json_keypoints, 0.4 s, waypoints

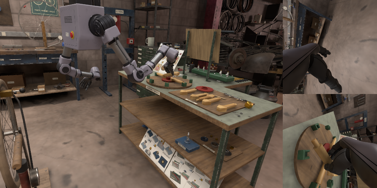R 597 -289 919, 55 -9 -83, 17 99 0, 20, tips 14 27 124, 22 61 126, 5 62 125, -12 43 56, -28 40 51. L 188 445 667, -52 1 -85, -22 -97 12, 96, tips 15 12 123, 26 -105 124, 5 -106 125, -16 -106 122, -40 -102 103. Base. Camera -527 -1186 1232, 63 70 -33, 75 -66 4
{"right": {"points": [531.5, -278.3, 1019.0, 593.9, -309.0, 919.3, 600.7, -270.0, 919.4], "thumb": [14.0, 27.2, 124.4], "index": [21.7, 61.3, 125.8], "middle": [5.0, 62.3, 125.2], "ring": [-11.8, 42.9, 56.1], "little": [-27.7, 40.0, 51.1]}, "left": {"points": [251.3, 443.9, 769.6, 175.5, 389.2, 674.6, 201.1, 501.4, 660.4], "thumb": [15.0, 12.0, 123.1], "index": [25.9, -105.4, 124.4], "middle": [5.0, -106.2, 125.3], "ring": [-16.1, -106.4, 121.7], "little": [-39.7, -102.0, 103.2]}, "base": [0.0, 0.0, 0.000]}

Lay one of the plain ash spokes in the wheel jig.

{"right": {"points": [537.0, -160.2, 1008.5, 600.7, -183.6, 908.8, 605.0, -158.9, 908.8], "thumb": [18.6, 60.8, 110.7], "index": [19.7, 41.3, 117.8], "middle": [5.0, 46.2, 117.7], "ring": [-11.7, 43.0, 56.1], "little": [-27.3, 39.3, 51.8]}, "left": {"points": [251.3, 444.2, 769.7, 175.6, 389.3, 674.6, 201.2, 501.6, 660.3]}}
